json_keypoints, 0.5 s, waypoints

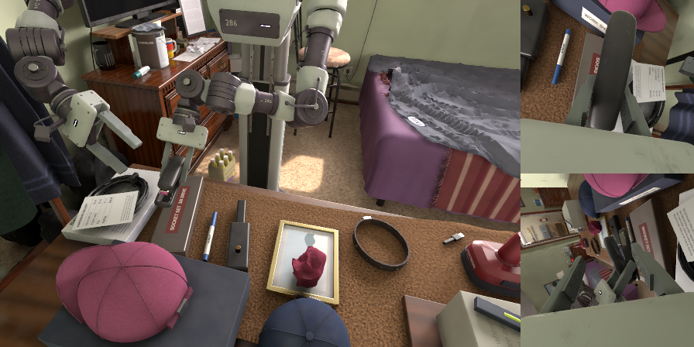R 614 -125 227, 17 82 -55, 6 -56 -82, 78. L 557 -69 133, 65 -3 -76, 19 -96 21, 37. Camera 1022 246 580, -76 -17 -62, -24 97 4
{"right": {"points": [594.2, -223.1, 292.2, 611.6, -97.3, 266.9, 617.2, -152.2, 186.3]}, "left": {"points": [478.8, -65.0, 223.4, 562.6, -96.6, 138.5, 551.6, -41.8, 126.6]}}

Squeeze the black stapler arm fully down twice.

{"right": {"points": [594.4, -222.9, 292.2, 611.7, -97.0, 266.9, 617.3, -151.9, 186.3]}, "left": {"points": [476.5, -85.5, 161.7, 554.6, -86.9, 68.5, 545.2, -48.5, 68.3]}}
